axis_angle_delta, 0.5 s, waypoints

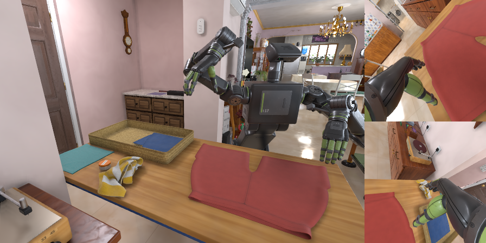R 451 -423 1191, 0 0 -100, 50 -87 0, 96, tips 15 -12 123, 21 106 124, 4 106 125, -13 107 122, -28 104 102. L 443 84 934, 0 1 -100, -82 57 1, 96, tips 15 12 123, 21 -105 124, 4 -106 125, -13 -107 122, -28 -104 102. Base. Camera 1159 -437 1295, -95 -9 -31, -9 100 -1

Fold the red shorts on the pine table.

right position: 0.0 0.0 0.0; rotation: -0.98 0.19 -0.02 0.1
left position: -1.9 1.0 -2.0; rotation: -0.01 0.00 -1.00 17.2; gripper: 5.7; thumb: 0.0 -2.4 0.1; index: 0.0 2.4 0.1; middle: 0.0 2.4 0.0; ring: 0.0 2.4 0.0; little: 0.1 1.8 0.7
base: 0.0 0.0 0.0
